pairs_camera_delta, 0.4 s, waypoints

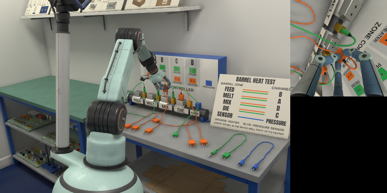R 113 -50 1744, 42 63 65, 51 -76 40, 15, tips 0 -2 143, 20 10 146, -21 10 146. Base. Camera 1443, -7 -95 -30

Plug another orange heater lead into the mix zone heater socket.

position x=+1 y=+6 z=+4 rotation rx=+0.0 ry=-0.5 rz=-0.2 grip=-3 thumb thumb_x=+0 thumb_y=+10 thumb_z=-6 index index_x=-36 index_y=-14 index_z=-25 middle middle_x=+36 middle_y=-13 middle_z=-25 | base forward=+0 left=+0 turn_left=+0.0
